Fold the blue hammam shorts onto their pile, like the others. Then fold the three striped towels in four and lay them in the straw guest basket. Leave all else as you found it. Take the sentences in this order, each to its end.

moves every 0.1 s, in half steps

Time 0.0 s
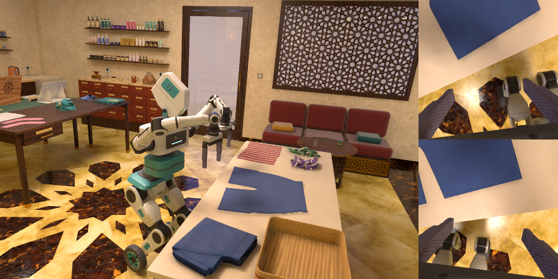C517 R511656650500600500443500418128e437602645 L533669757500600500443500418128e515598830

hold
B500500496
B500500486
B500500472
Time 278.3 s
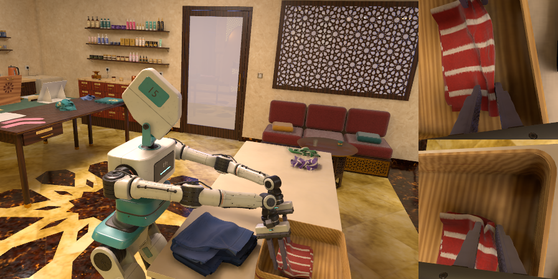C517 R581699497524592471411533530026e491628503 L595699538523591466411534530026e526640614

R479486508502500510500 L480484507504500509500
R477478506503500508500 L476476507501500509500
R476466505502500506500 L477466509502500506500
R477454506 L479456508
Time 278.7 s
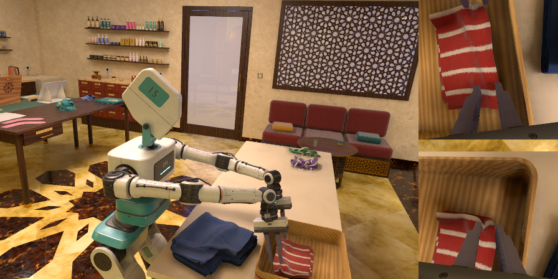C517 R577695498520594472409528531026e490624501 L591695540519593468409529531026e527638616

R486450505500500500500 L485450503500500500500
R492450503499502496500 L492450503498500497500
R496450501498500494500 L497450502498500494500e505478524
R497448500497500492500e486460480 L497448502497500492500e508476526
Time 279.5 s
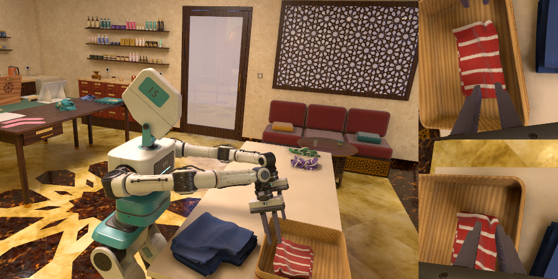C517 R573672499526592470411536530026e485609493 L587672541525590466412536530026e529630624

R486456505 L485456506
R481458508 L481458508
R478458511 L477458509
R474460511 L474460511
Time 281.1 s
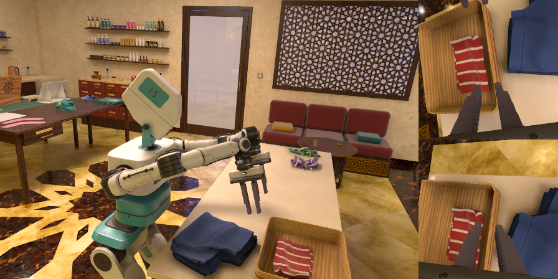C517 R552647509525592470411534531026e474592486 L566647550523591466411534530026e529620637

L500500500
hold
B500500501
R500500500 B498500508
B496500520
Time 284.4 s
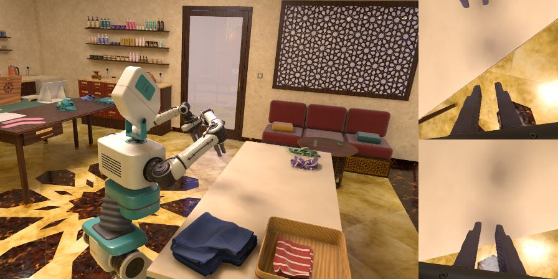C517 R524647673537592511437534430026e514592589 L491647702540591508437534430026e401620702

B500500576
B500500573
B500500568
L502500499 B500500562
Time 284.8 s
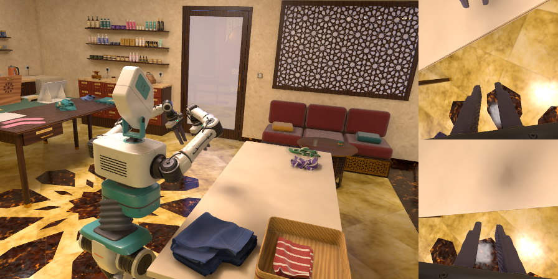C517 R504647694534592518451534419026e510592613 L466647716538591516452534419026e374620698

R502500499 B500500555
B500500548
B500500540
R502498499 B500500532
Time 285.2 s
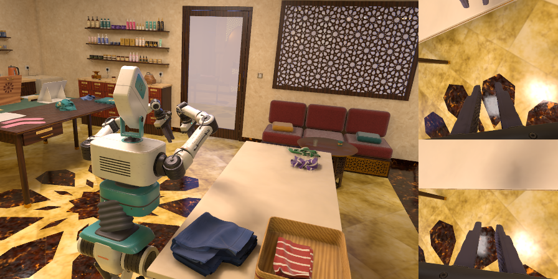C517 R484647708531592523465534412026e504592628 L444647724535591522466534413026e357620692

L503500500 B500500522
R502500499 B500500513
L504500499
R503500500 L502500499 B504500500
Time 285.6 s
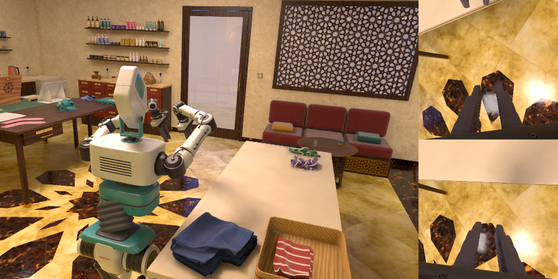C517 R480647711530592524468534411026e502592632 L439647725534591523469534411026e352620689

B510500499
B516500500
B521500500
B527500500
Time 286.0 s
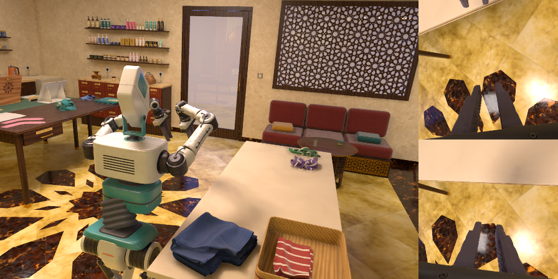C517 R483647718530592524468534411026e504592638 L442647732534591523468534411026e354620695

B532500500
B537500500
B542500500
B546500500
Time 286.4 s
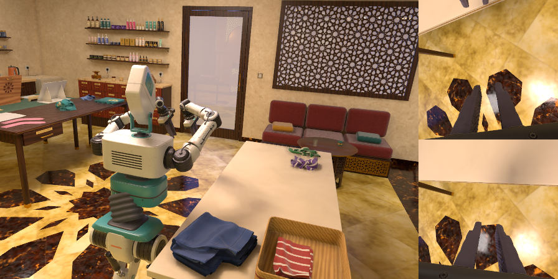C517 R489647734530592524468534411026e510592653 L447647748534591523468534411026e360620710

B551500500
B555500500
B558500501
B561500501
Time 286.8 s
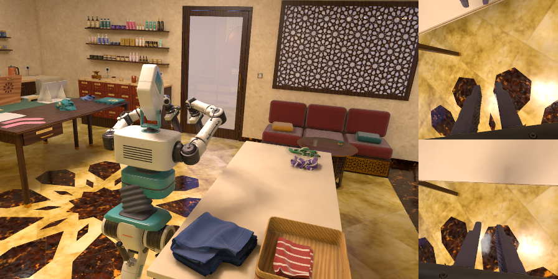C517 R496647757530592524468534411026e517592675 L455647771534591523469534411026e367620733

B564500500
B567500500
B570500500
B571500500
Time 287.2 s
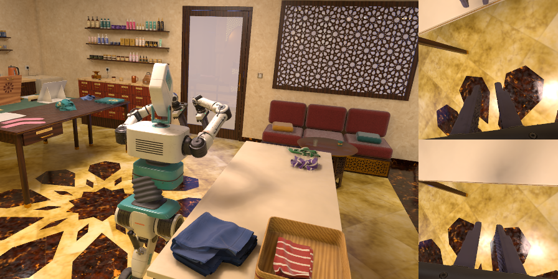C517 R506647785530592524468534411026e526592703 L465647800534591523469534411026e376620760

B572500500
B573500500
B574500500
B574500500
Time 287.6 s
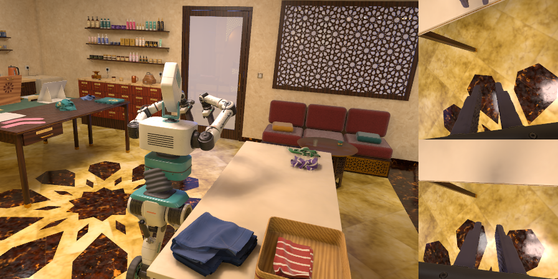C517 R516647816530592524468534411026e537592733 L475647830534591523469534411026e387620791

B573500500
B572500501
B570500501
B568500500
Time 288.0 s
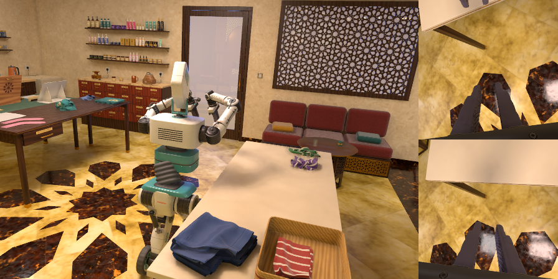C517 R525647842530592524468534411026e547592764 L484647856534591523469534411026e397619821

B566500500
B564500500
B561500500
B558500500
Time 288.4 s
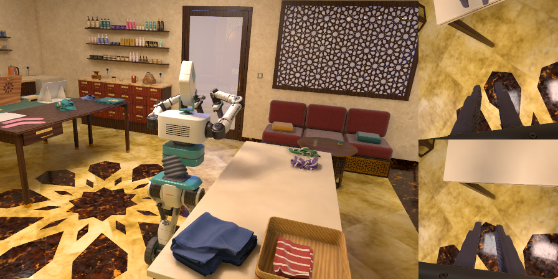C517 R535647872530592524468534411026e556592790 L494647886534591523469534411026e406620847

B554500500
B550500500
B545500500
B540500500
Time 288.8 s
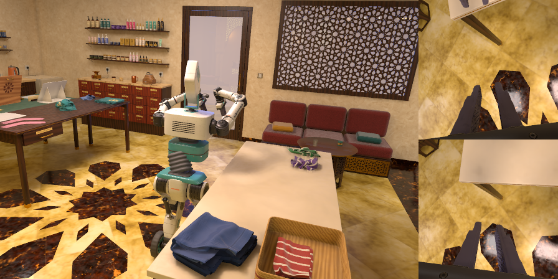C517 R542647892530592524468534411026e563592811 L501647906534591523469534411026e413620868

B535500500
B531500500
B526500500
B520500500
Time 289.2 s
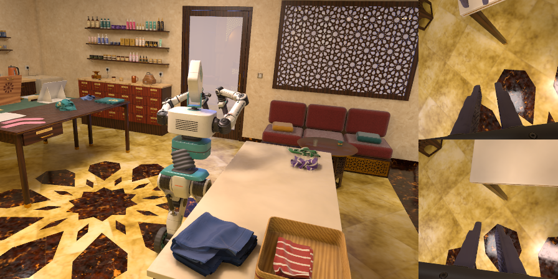C517 R546647903530592524468534411026e567592825 L504647917534591523469534411026e417620882

B514500500
B508500500
hold
B500500496
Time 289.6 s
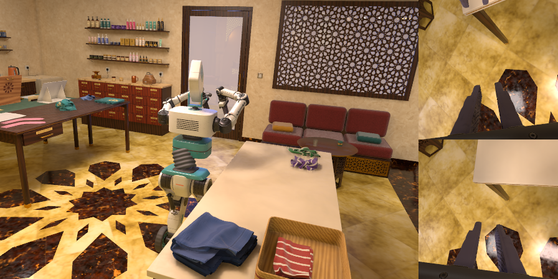C517 R547647907530592524468534411026e569592828 L506647921534591523469534411026e419620885

B500500490
B501500483
B502500476
R502500499500502500500 L502500499500502500500 B503500469
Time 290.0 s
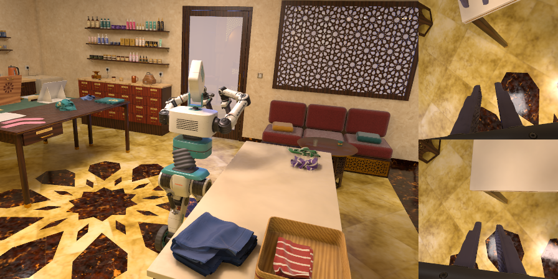C517 R555647902532592523463534413026e571592824 L514647919535591521463534413026e424620888

B503500463
L503500500 B503500457
R502500499 B503500451
B503500446
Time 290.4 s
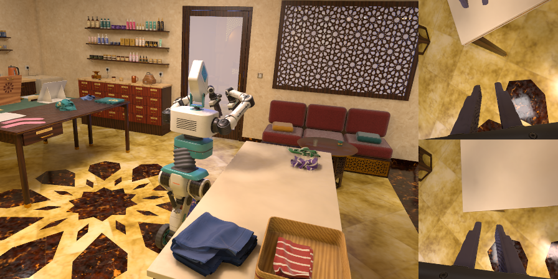C517 R572647891534592518451534420026e577592812 L534647914538591515451534420026e439620895

B503500441
B504500436
L502500499 B504500431
R502500499 B504499427
